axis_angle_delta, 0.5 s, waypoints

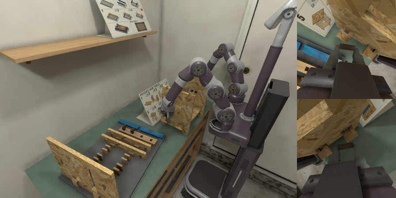R 411 -232 970, 24 44 -86, 90 -43 3, 39. L 419 233 973, 23 -42 -88, -91 -41 -4, 39. Base. Camera -28 1044 1678, 52 -68 -52, -79 -61 0

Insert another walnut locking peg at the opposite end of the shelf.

right position: 2.0 2.3 -0.1; rotation: -0.09 0.09 0.99 24.4; gripper: 2.9
left position: 2.2 -2.5 -0.1; rotation: 0.07 0.10 -0.99 24.1; gripper: 2.9
